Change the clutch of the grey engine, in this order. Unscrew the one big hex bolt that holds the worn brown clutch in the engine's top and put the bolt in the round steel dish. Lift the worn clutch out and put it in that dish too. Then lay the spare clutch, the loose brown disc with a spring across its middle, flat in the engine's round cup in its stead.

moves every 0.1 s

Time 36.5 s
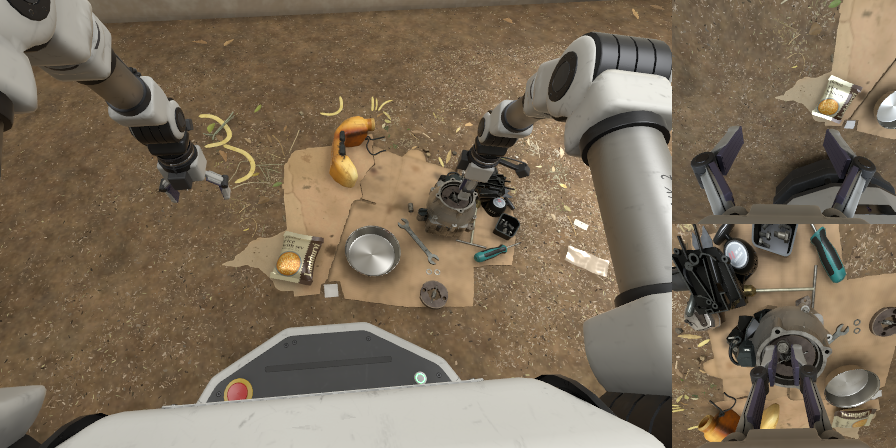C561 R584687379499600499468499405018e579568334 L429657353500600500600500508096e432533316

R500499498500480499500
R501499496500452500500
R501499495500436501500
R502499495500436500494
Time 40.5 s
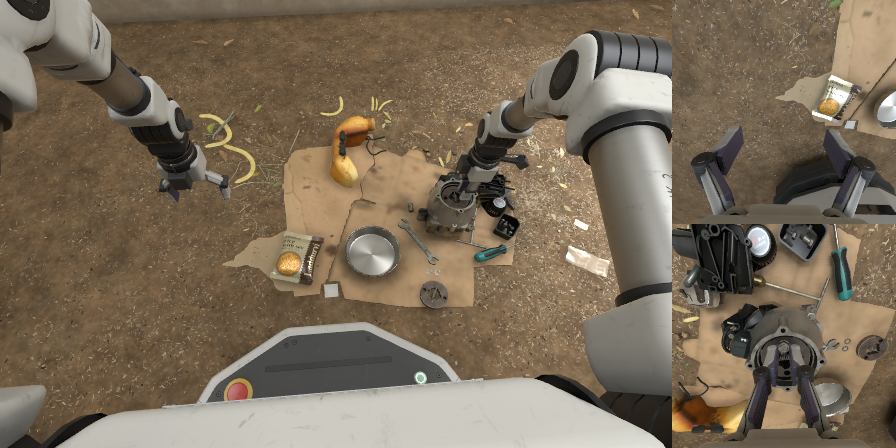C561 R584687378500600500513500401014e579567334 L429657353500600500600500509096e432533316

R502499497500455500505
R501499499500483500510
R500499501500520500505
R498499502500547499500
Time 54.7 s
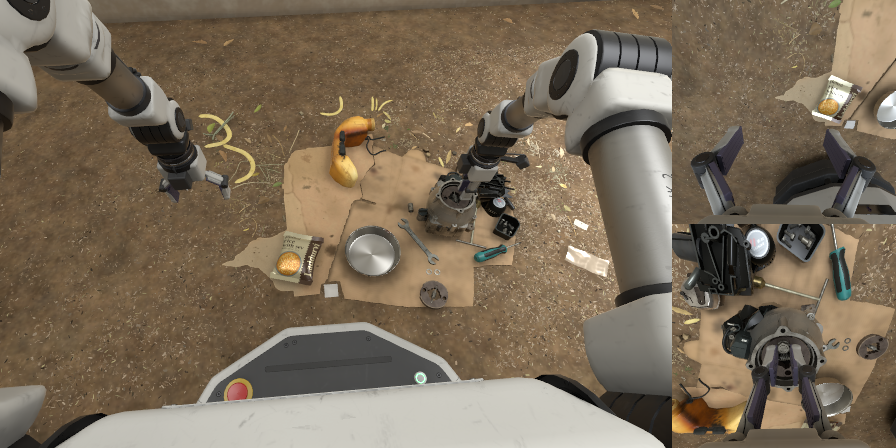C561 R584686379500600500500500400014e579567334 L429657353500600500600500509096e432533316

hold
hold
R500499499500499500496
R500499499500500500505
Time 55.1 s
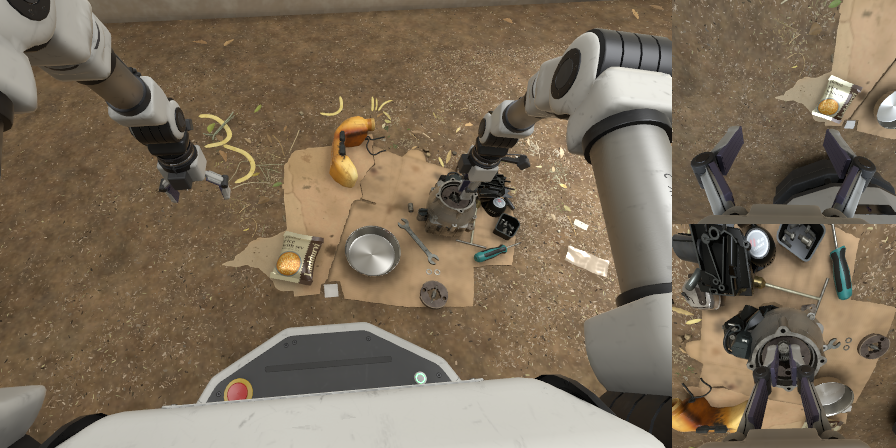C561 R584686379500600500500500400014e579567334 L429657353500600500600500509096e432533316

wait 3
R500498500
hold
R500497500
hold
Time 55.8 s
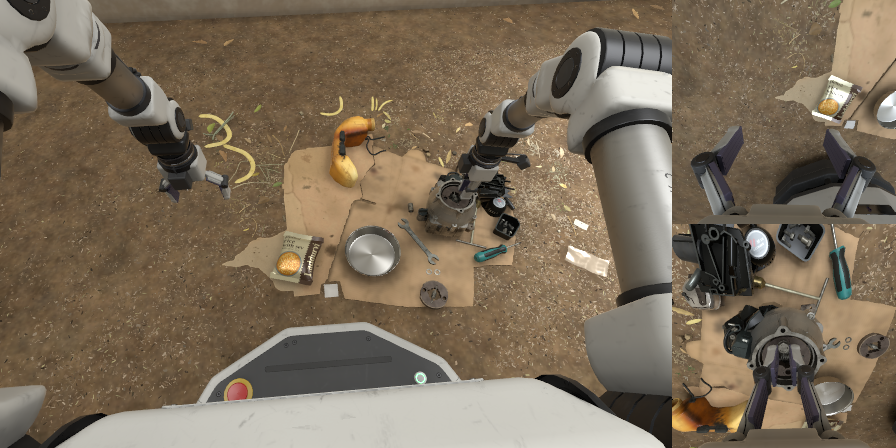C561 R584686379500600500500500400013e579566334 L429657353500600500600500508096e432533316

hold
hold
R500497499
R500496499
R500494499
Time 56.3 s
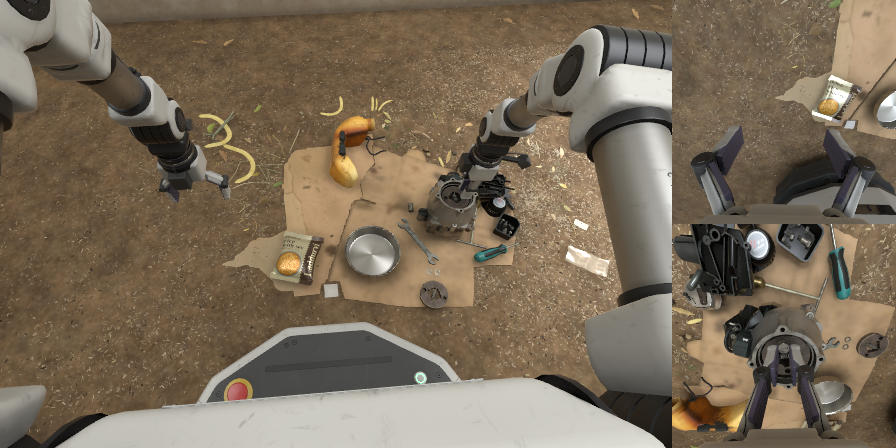C561 R584685379500600500500500400013e579566334 L429657353500600500600500508096e432533316

R500493500
R500490500
R499487500
R498481499
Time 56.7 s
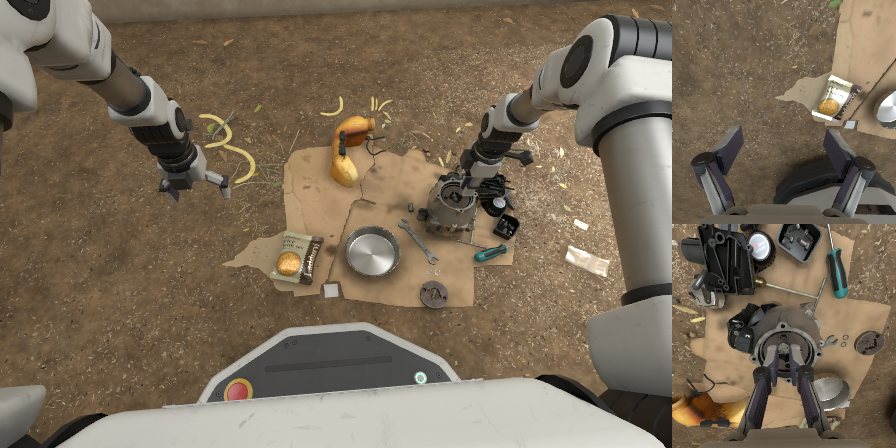C561 R584681379500600500500500400013e580563334 L429657353500600500600500509096e432533316

R494477497499499500500
R480479491499497500500
R464486484499494500500
R456493480500488500500
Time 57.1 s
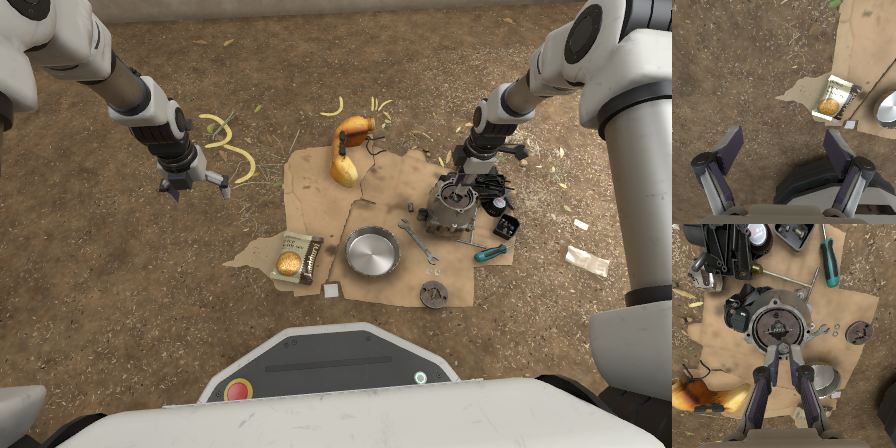C561 R575675375500600500505500400013e576554333 L429657353500600500600500509096e432533316

R457497481500483500500
R461500483500480500500
R465503485500479501500
R468505486500479501500
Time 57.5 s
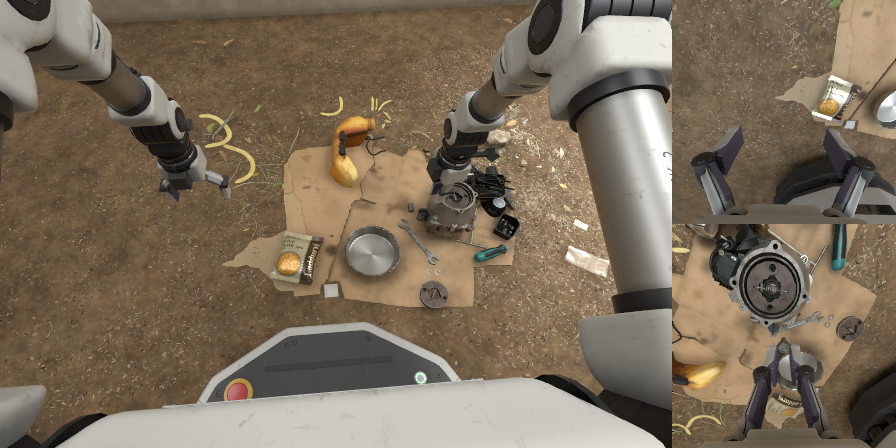C561 R561675369501600500530500405013e564550333 L429657353500600500600500508096e433533316

R471508487500479501500
R472511487500479500500
R473513488500479500500
R473514488500479501500
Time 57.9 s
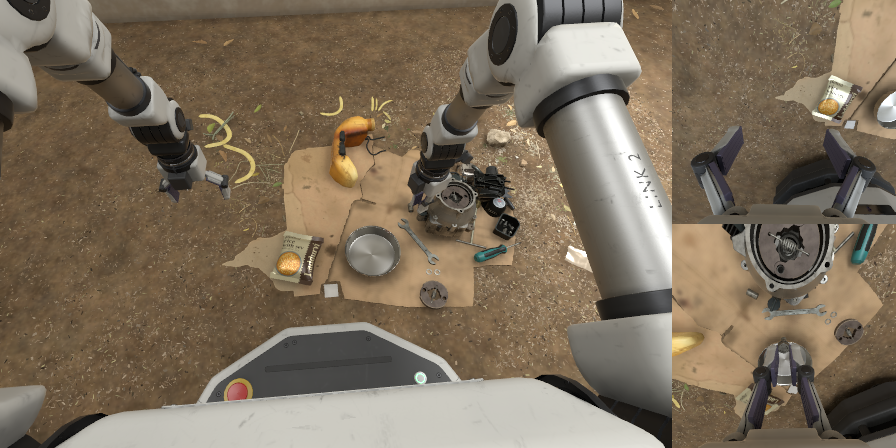C561 R551680364501600500555500416013e554552333 L429657353500600500600500509096e432533316

R474514488499479501500
R473515488500480501500
R472517487500479500500
R470520486500479500500
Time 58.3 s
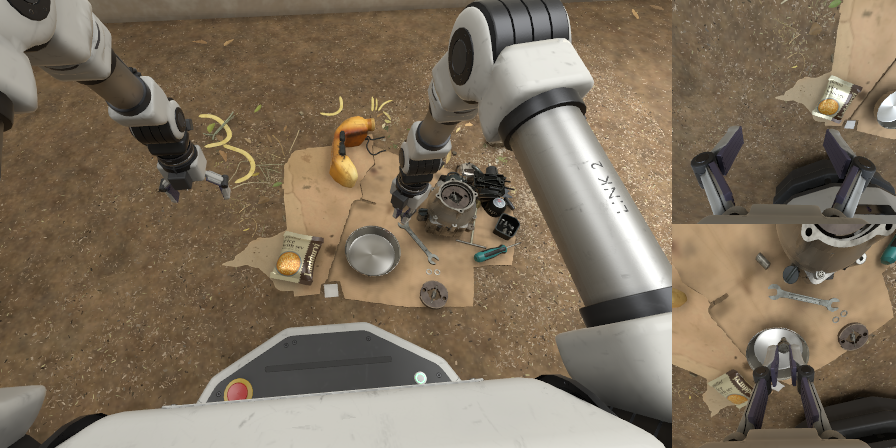C561 R540686359501600500575499434013e545557333 L429657353500600500600500509096e433533316

R470524487500480501500
R476530489500485501500
R484533493500490501500
R492530496
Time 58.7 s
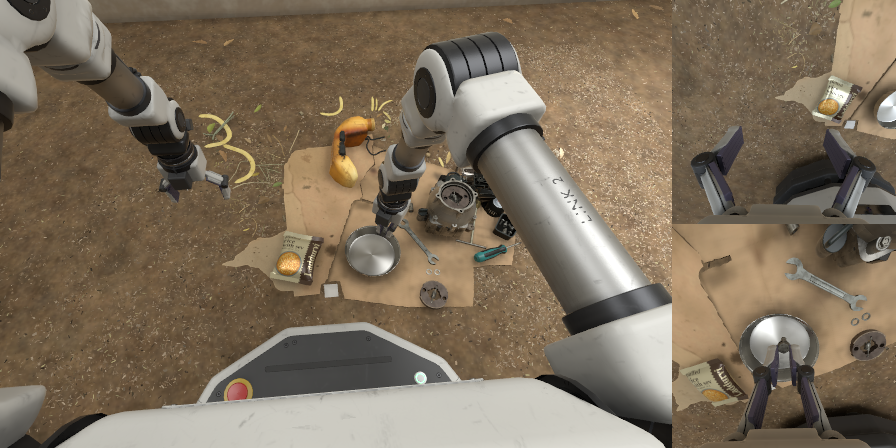C561 R533700356500600499586499448013e538569332 L431659355500600500600500507096e433535318

R497524498501498500500
R500513500
R501505500
hold
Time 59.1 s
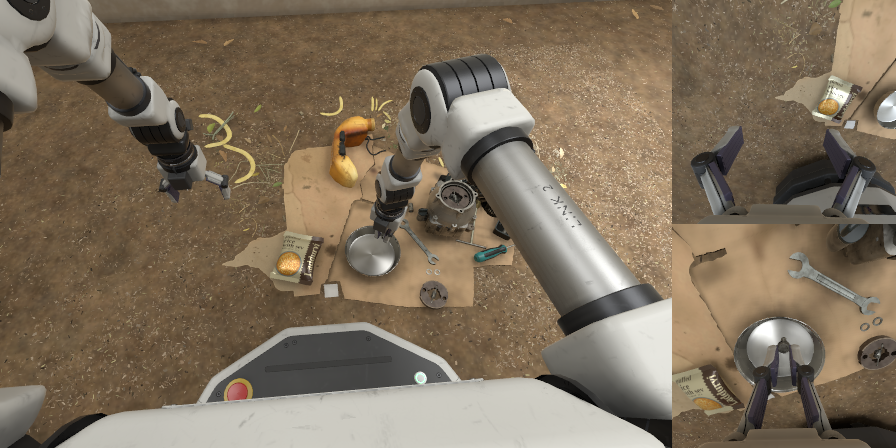C561 R533705356500600500586500449013e539575332 L431659355500600500600500507096e433535318

hold
R501507501
R501515503
R501519502500501501500
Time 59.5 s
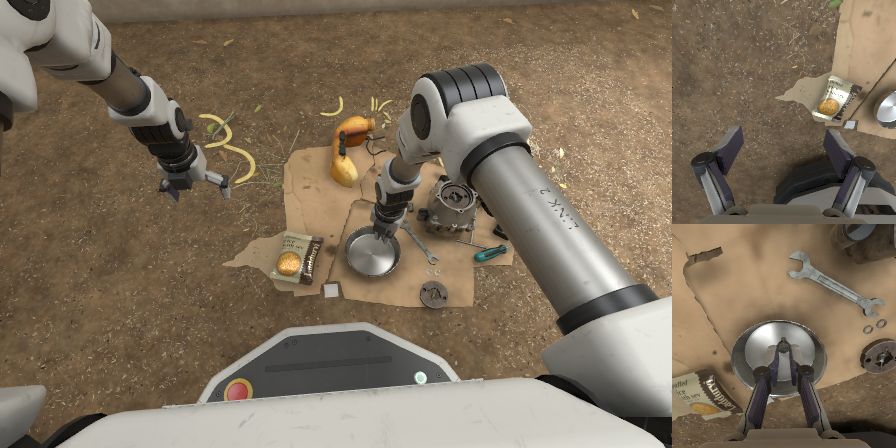C561 R533709356500600499586499449013e539578332 L431659355500600500600500507096e433535318

R501516501
R501511500
R500507500501500500511
hold
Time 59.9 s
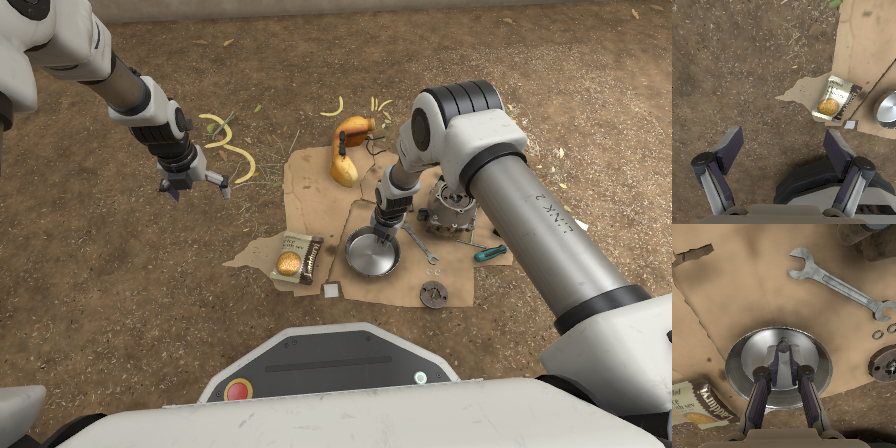C561 R533713356500600500586500448020e540584332 L431659355500600500600500507096e433535318

hold
hold
hold
hold
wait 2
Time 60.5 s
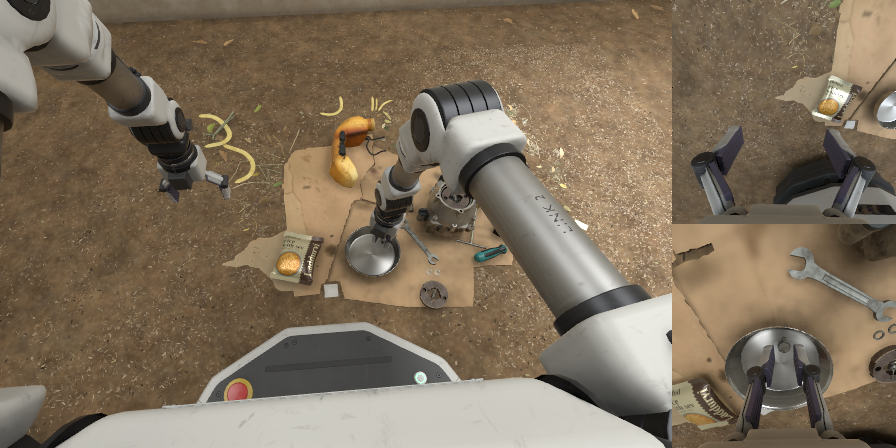C561 R533713356500600500586500448025e540584332 L431659355500600500600500507096e433535318

R500488500
R501475500500499500500
R502461501502495499500
R503456501504491499491
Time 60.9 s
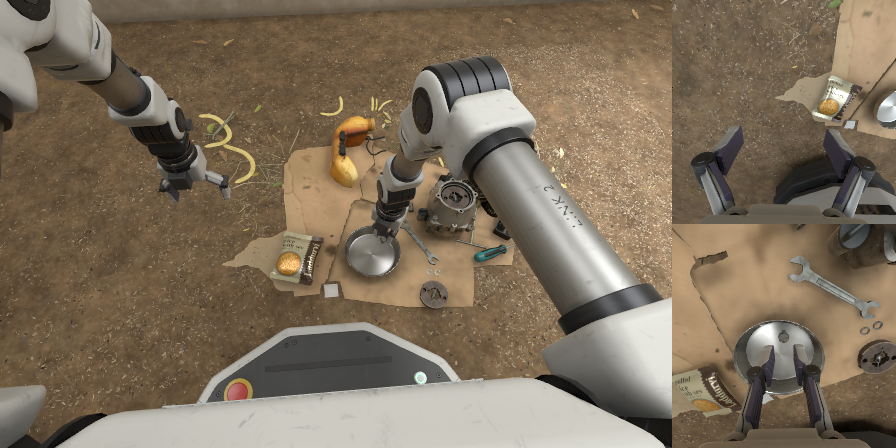C561 R534703356500600502587501452025e539576332 L431659355500600500600500507096e433535318

R507455504507487498500
R512458506510484498500
R518463508512483499500
R522466509513484500500
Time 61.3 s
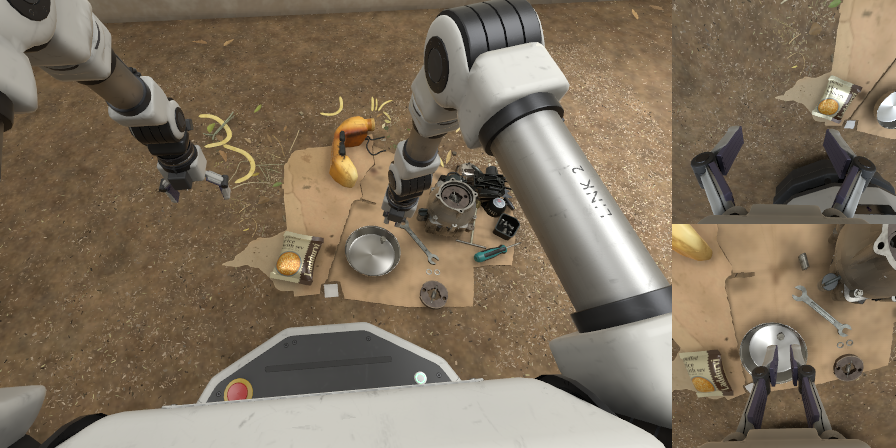C561 R539688359500599516595504470016e539560331 L431659355500600500600500507096e433535318

R524469511513485501500
R526471512514486501500
R530476513516487501500
R534480515517488500500
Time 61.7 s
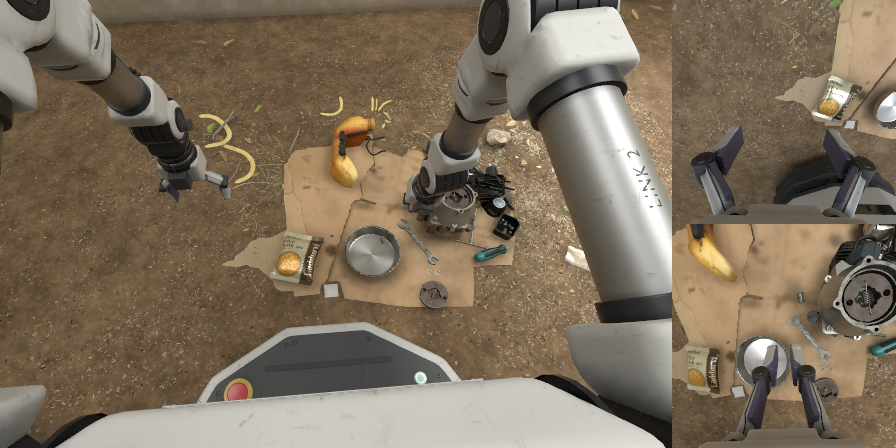C561 R549678364494594534599510490016e551550332 L431659355500600500600500507096e433535318

R537487516518490500500
R539492518519492499500
R542497518520493498500
R544500518520494496500
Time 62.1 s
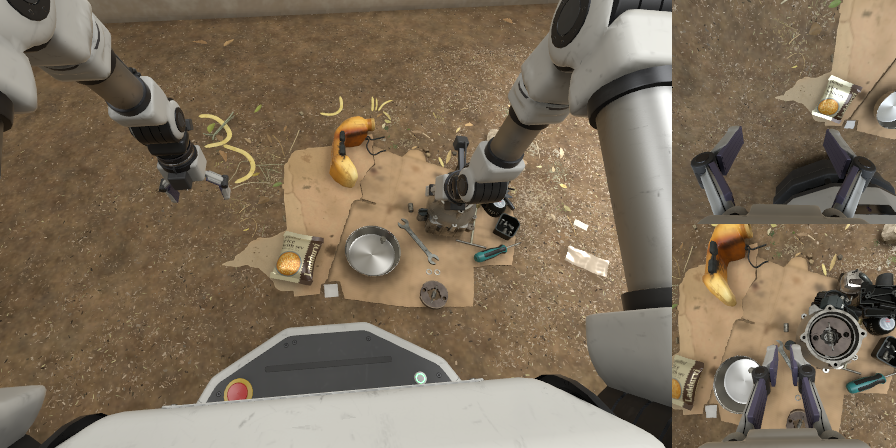C561 R563673370490583554599509505016e569549333 L429657353500600500600500508096e432533316

R543503517518496495500
R541503517516498494500
R535503515512500495500
R527501511508500496500
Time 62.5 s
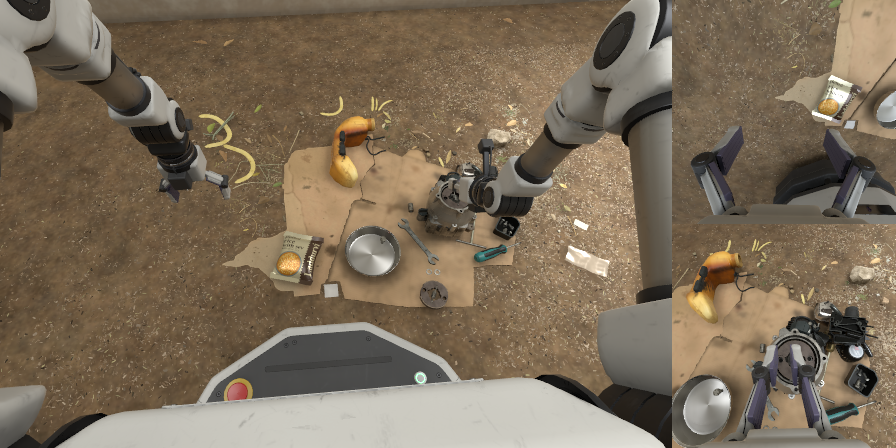C561 R577674376492572568600502509016e585556332 L429657353500600500600500508096e432533316

R516501506505501498500
hold
hold
hold
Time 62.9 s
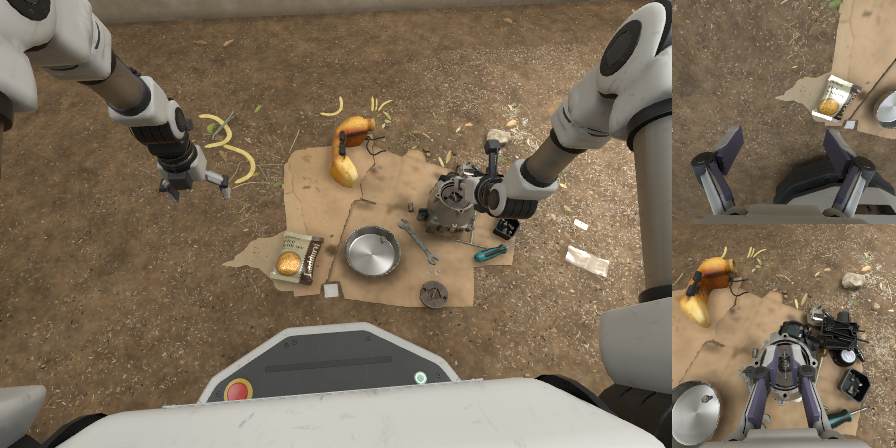C561 R580675378494570571600501508016e588558332 L429657353500600500600500508096e432533316

hold
hold
R500509500
R500519500500499499500
R500526500
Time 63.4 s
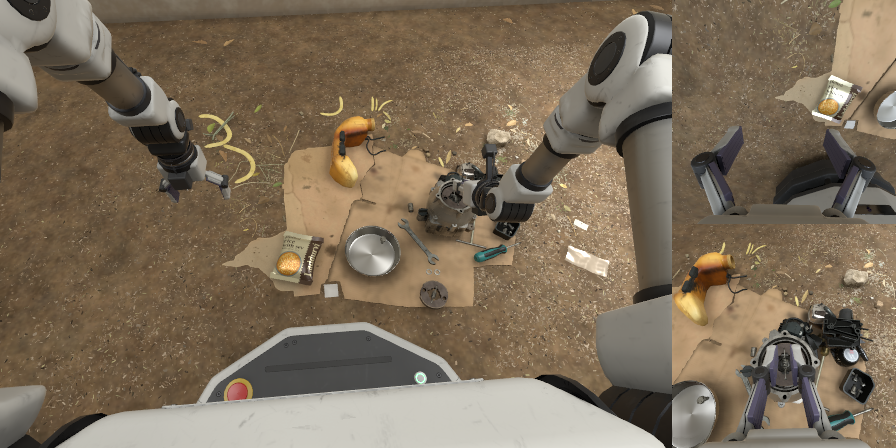C561 R580679378494571571600500509016e586561332 L429657353500600500600500508096e432533317

R500525500
R500520500
R499515500500500500497
R499510500
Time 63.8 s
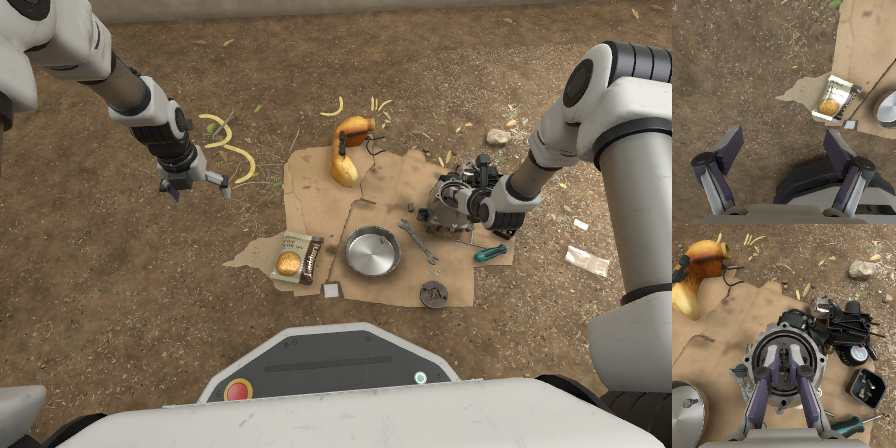C561 R579687378494571570600500509013e584570333 L429657353500600500600500508096e432533316

R500509499
R501508500
R500508499
R500508499
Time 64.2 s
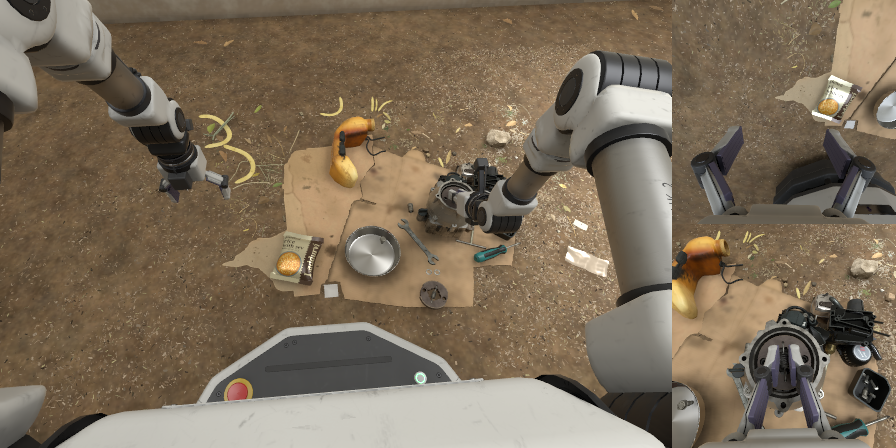C561 R580689378494570571600499509012e584573334 L429657354500600500600500509096e432533317

R500510499499500500497
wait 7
R500510499
R500511499
hold
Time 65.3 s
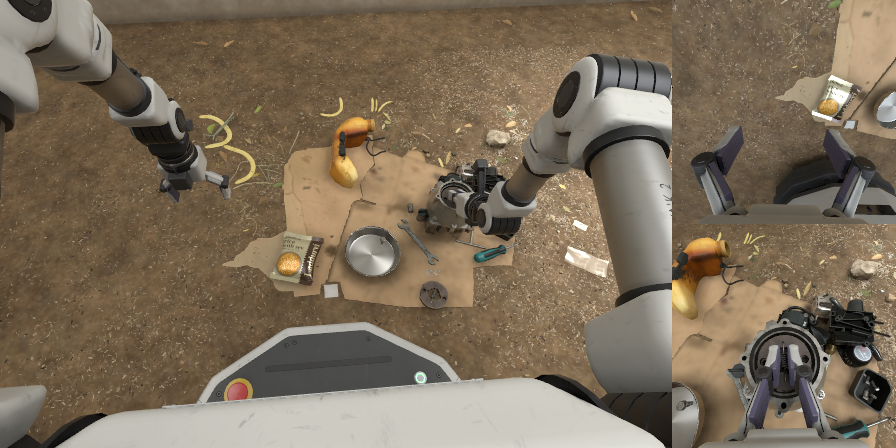C560 R581692378495569572600499508010e585576334 L431659356500600500600500507096e433535319

hold
R500509499
hold
R500507499
hold
R500505499
hold
R500504499
R501505500
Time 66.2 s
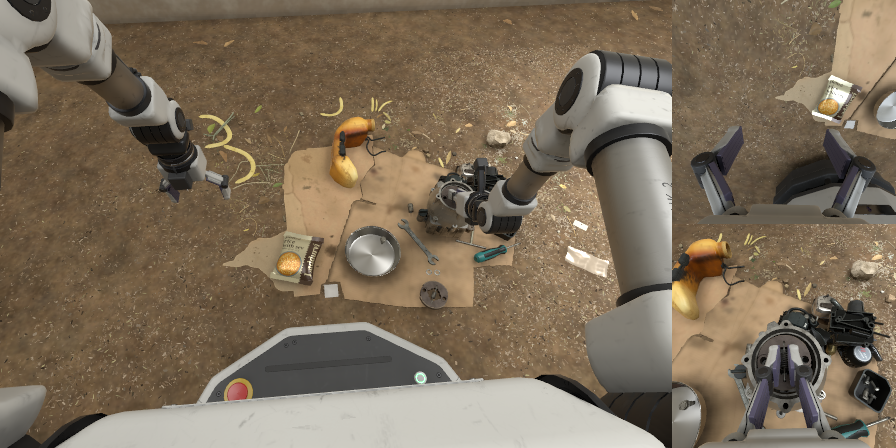C560 R581691378494570572600500508010e584575334 L431659356500600500600500507096e433535319

R501507499
R501508499
R501509499
R501511499
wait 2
R501509499
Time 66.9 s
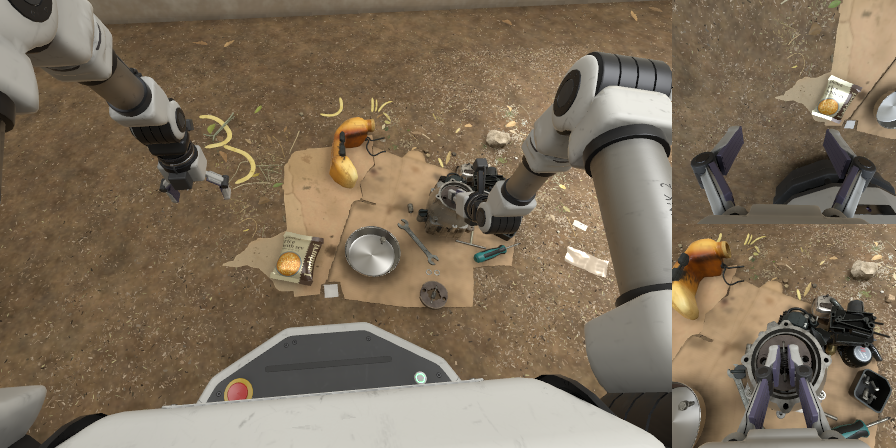C560 R581691378495569572600499508010e584575334 L431659356500600500600500507096e434535319

R501507499498499500500
R501506499498496500500
R501506499498493500500
R501506499498491500500
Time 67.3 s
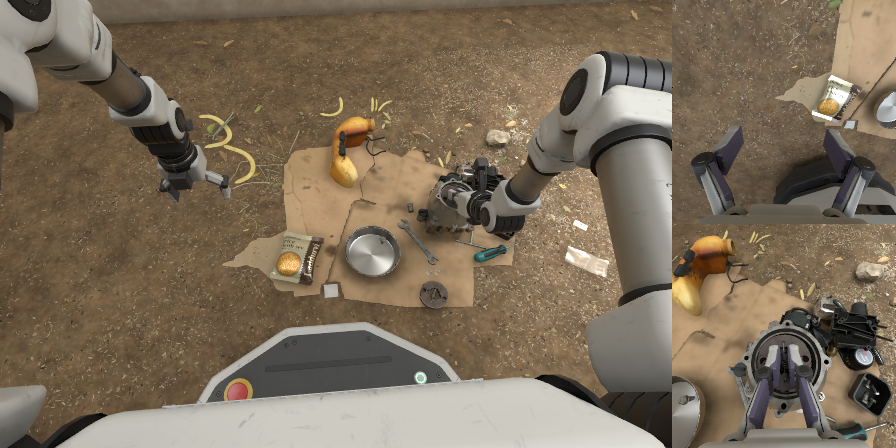C560 R581691378490570571599500514010e586575333 L431659356500600500600500507096e433535319

R501506499498491500500
R501506499499494500500
hold
hold
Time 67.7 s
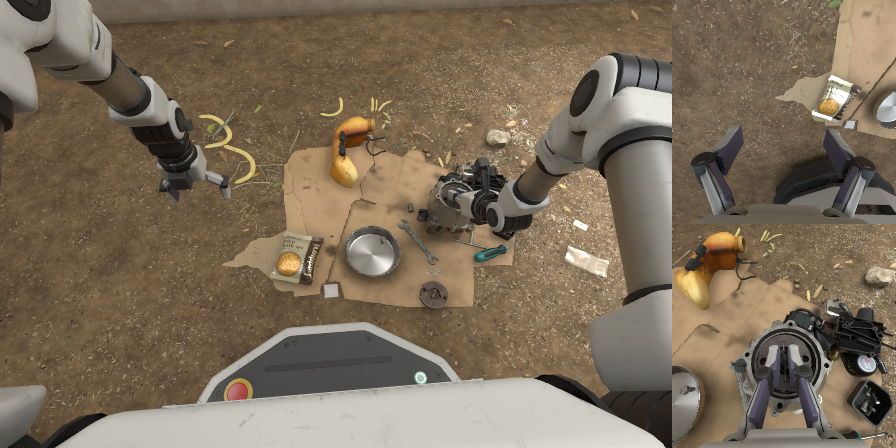C560 R581691378485570570598500521010e589575332 L431659355500600500600500507096e433535319

hold
R501508499502500500503
R501510498506500501500
R501511497510500502500
R501513497511500503500
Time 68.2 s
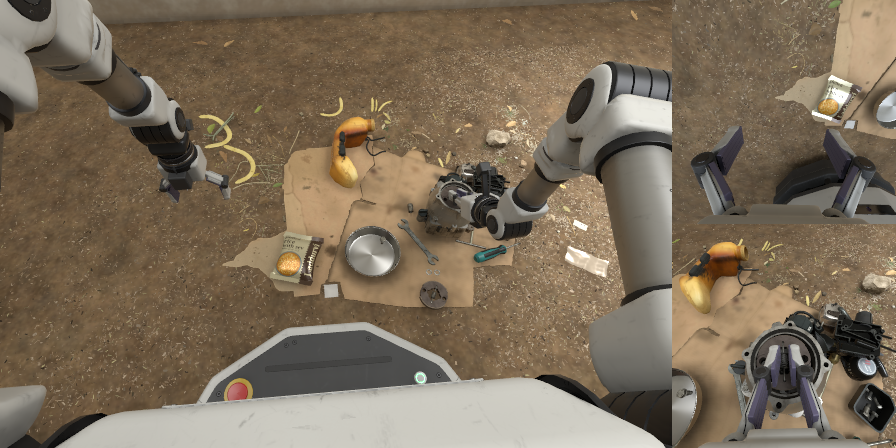C560 R581691378484563576598500521013e589579332 L431659356500600500600500507096e433535319

R501514497512500503500
R500515498511500503500
R500515498503500501500
R500514498494500499500
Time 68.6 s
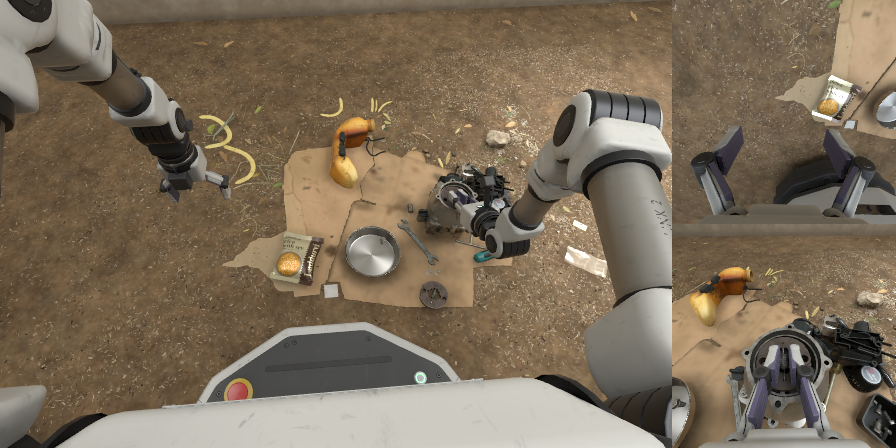C560 R581692378482549585598500521013e590587332 L431659356500600500600500507096e433535319

R500513498488500497500
R501513498487500497500
R501513498494500499500
R501513497501500500500
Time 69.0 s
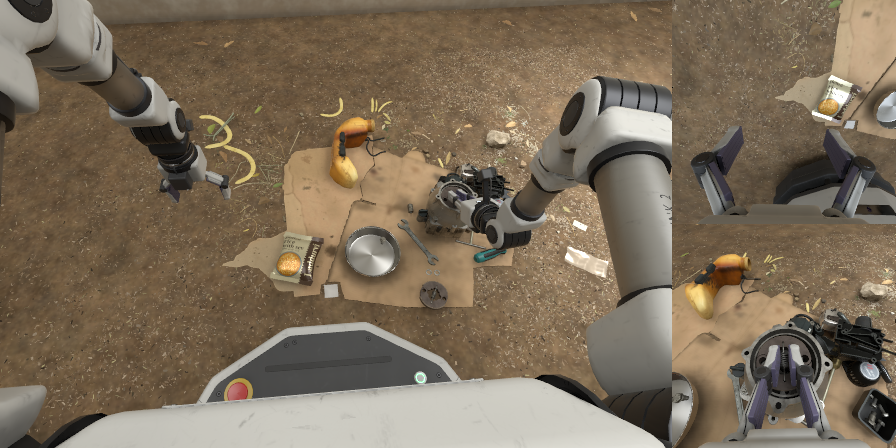C560 R581692378483558580598500521012e590583332 L431659356500600500600500507096e434535319

R501513498506500501500
R500513498506500501500
R500513498500500501500
R500513498493501499493
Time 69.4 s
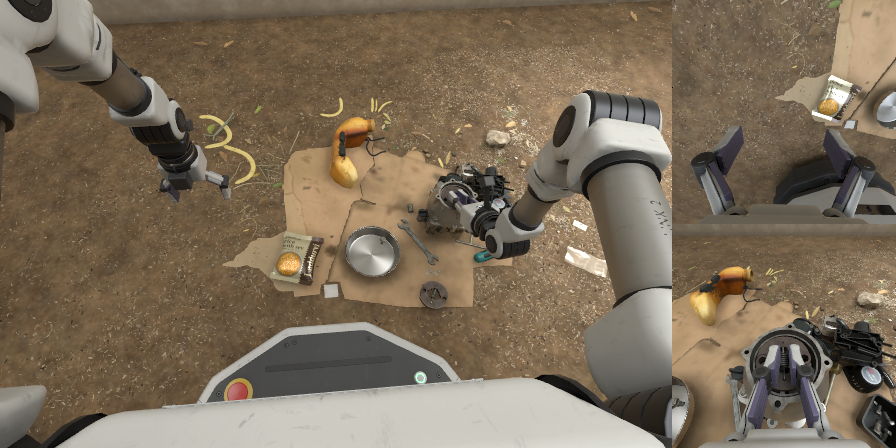C560 R581692378481550585598500522013e590587331 L431659356500600500600500507096e433535319

hold
hold
hold
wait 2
R501513498497500499504
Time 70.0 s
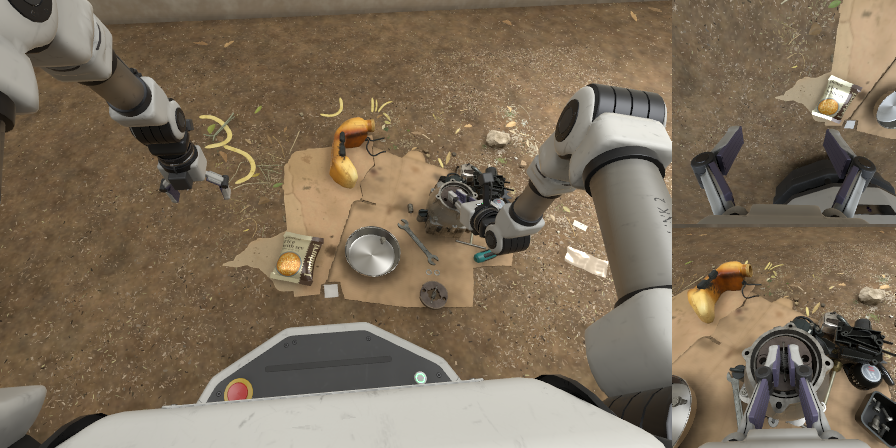C560 R581692378482554583598500521010e589585332 L431659356500600500600500507096e434535319

hold
hold
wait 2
R501509498
R500506499
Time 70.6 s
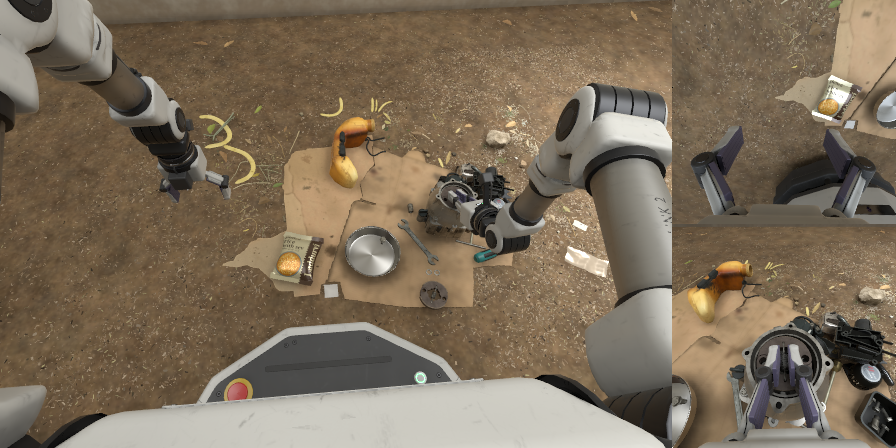C560 R581692378482554582598500521010e589585332 L431659356500600500600500507096e433535319

R500503499
R500500500
R500497500498500500500
R500494500
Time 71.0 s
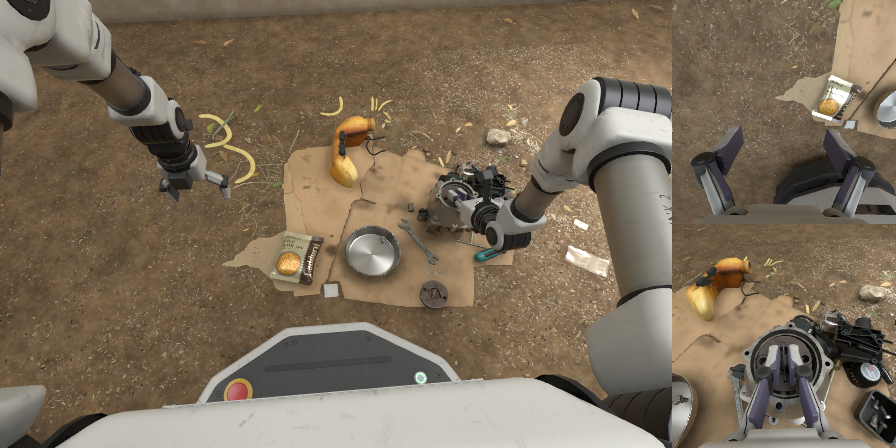C561 R579689378481556581597500523010e588580332 L429657353500600500600500509096e432533317

R500491499
R500488500
R500486500
R500483500
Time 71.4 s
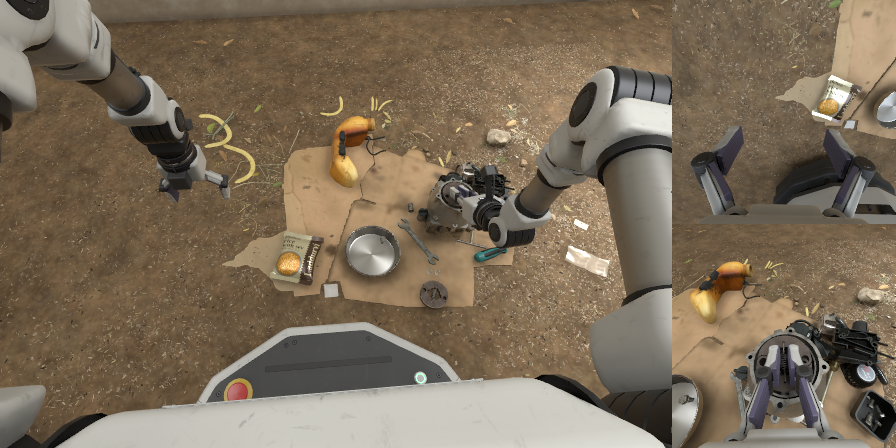C561 R579685377481556580597500523010e589577332 L429657353500600500600500509096e432532316

R500480500
R500479500
R500485500
hold
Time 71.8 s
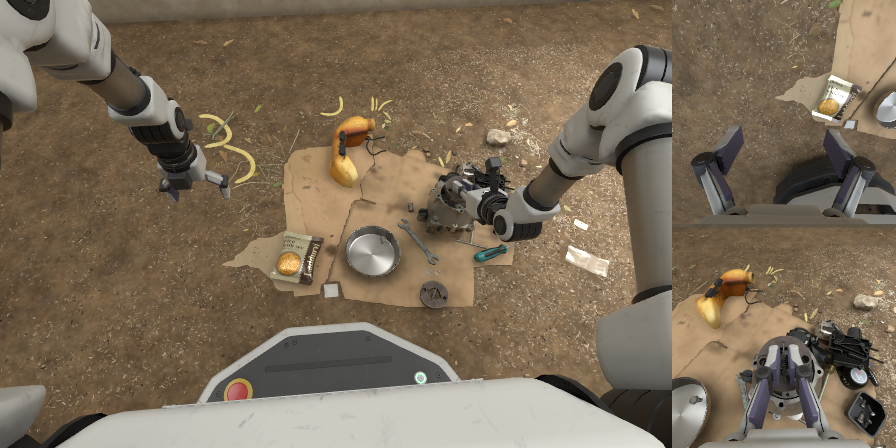C561 R579679377481556580597500523010e592570331 L429657353500600500600500509096e432532316

hold
hold
hold
R496498498
R493497496
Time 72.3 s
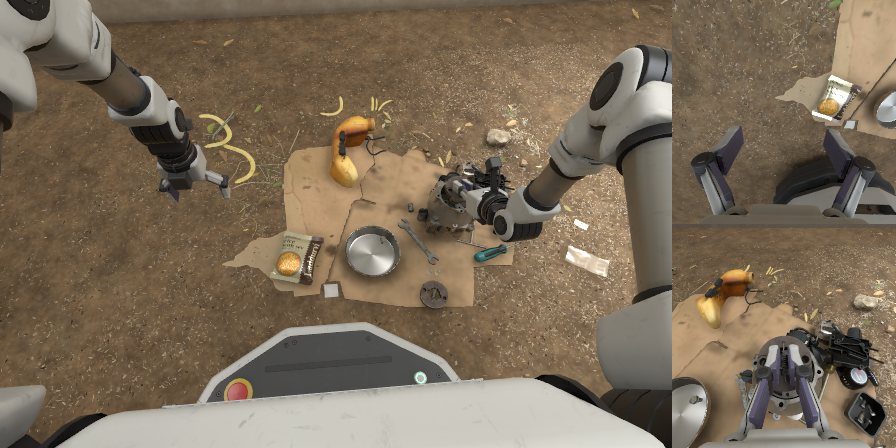C561 R579679377481556580597500523010e592570331 L429657353500600500600500508096e432532316

R489495494
R488495492
R485496491
R483496490
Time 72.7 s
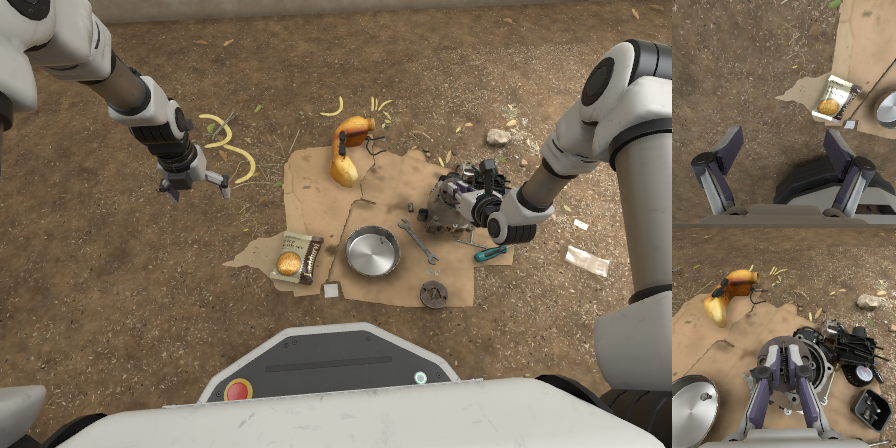C561 R575678375481556580597500523010e588569332 L429657353500600500600500508096e432533316

R481497489
R478497488
R476498487
R474499486
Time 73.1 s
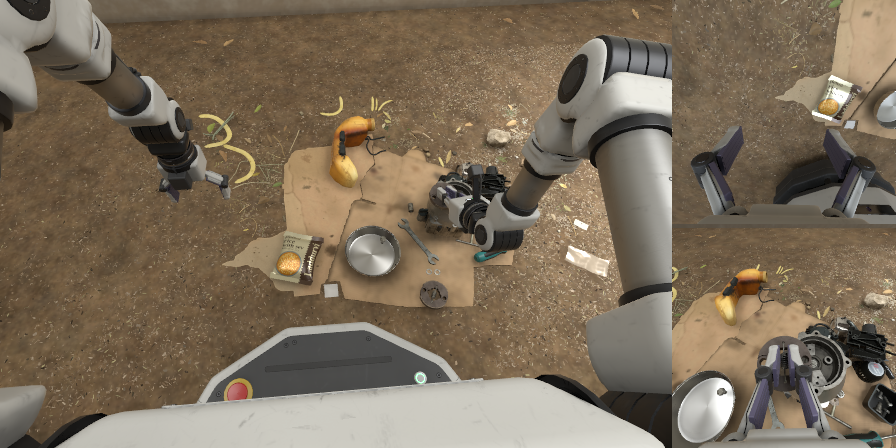C561 R567677370482556580597500522010e581568334 L429657353500600500600500509096e432533316

R472500485
R471502484
R470504482
R471506483
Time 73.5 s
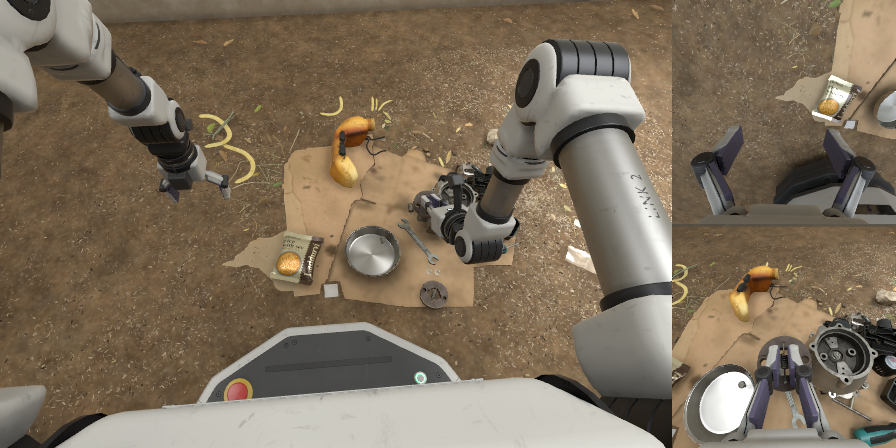C561 R556678364482556581597500522010e568570335 L429657353500600500600500508096e432533316

R471509483
R471512484
R472515484
R473516485
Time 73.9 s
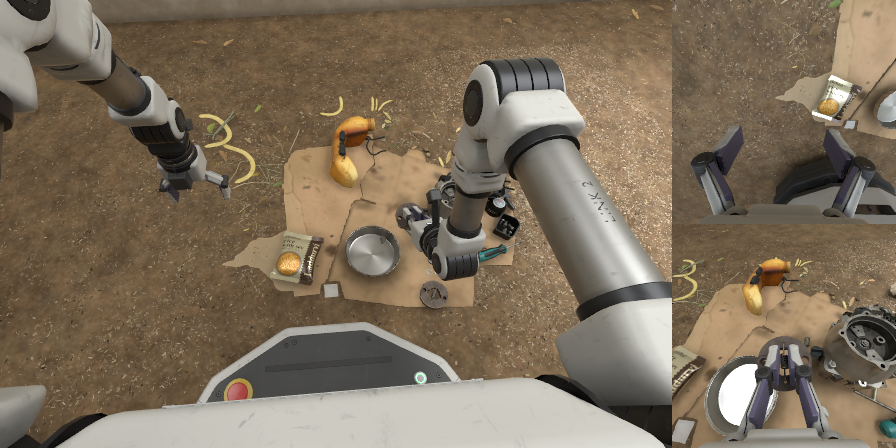C561 R546683358481556581597500523010e553576335 L429657353500600500600500509096e432533316

R474516485
R474517484
R474516484
R474517485
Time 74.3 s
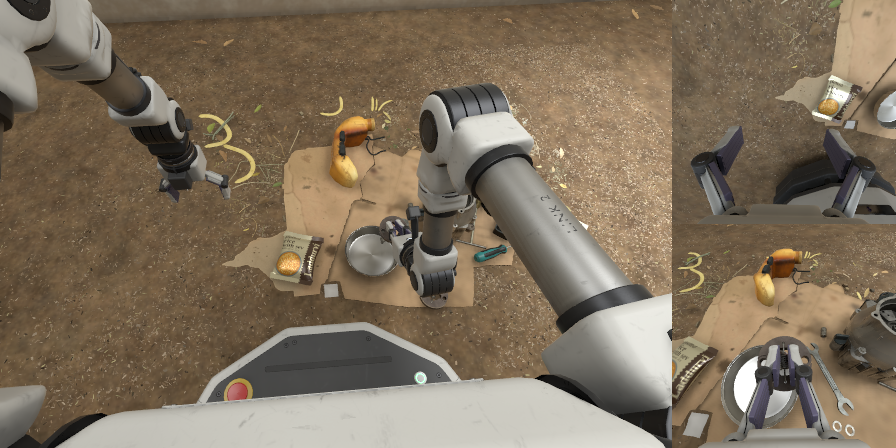C561 R536689352481556581597500523010e541584332 L429657353500600500600500509096e433533317

R476518486
R478520487
R482522489
R486523491
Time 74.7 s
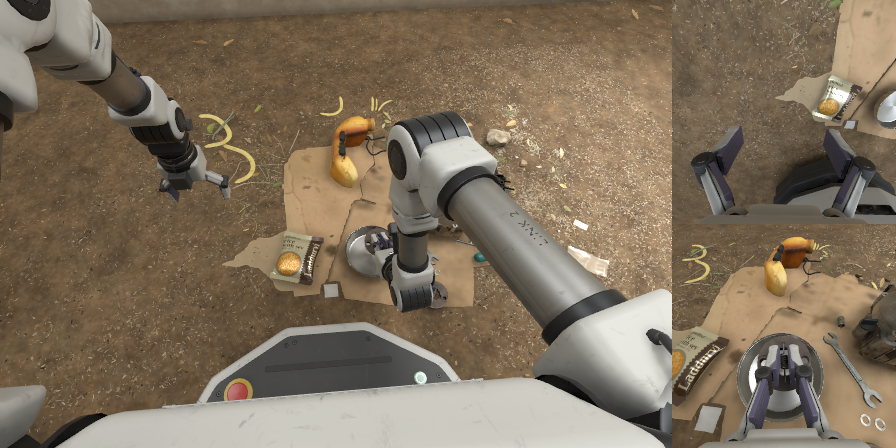C561 R529699348483556581598500521010e533594328 L431659355500600500600500507096e433535318

R491523494
R495522496
R498520498
R500518499
